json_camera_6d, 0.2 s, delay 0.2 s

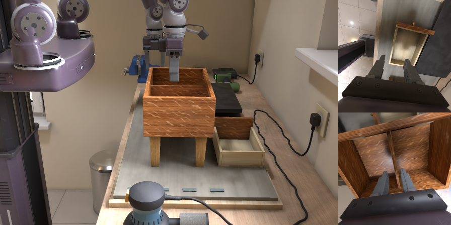R 15 -116 1072, -1 92 38, -1 38 -92, 34. L -59 -194 1429, 0 92 39, 100 -1 2, 52. Base. Camera 589, 1 -92 -39
{"right": {"position": [0.015, -0.116, 1.072], "rotation": [1.000, 0.010, -0.007, -0.010, 0.384, -0.923], "gripper": 0.034}, "left": {"position": [-0.059, -0.194, 1.429], "rotation": [-0.021, -0.392, 0.920, 1.000, -0.006, 0.021], "gripper": 0.052}, "base": [0.000, 0.000, 0.000]}

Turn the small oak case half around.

{"right": {"position": [0.018, -0.057, 1.095], "rotation": [1.000, 0.008, -0.004, -0.007, 0.384, -0.923], "gripper": 0.034}, "left": {"position": [-0.058, -0.194, 1.429], "rotation": [-0.021, -0.393, 0.920, 1.000, -0.005, 0.021], "gripper": 0.052}, "base": [0.000, 0.000, 0.001]}
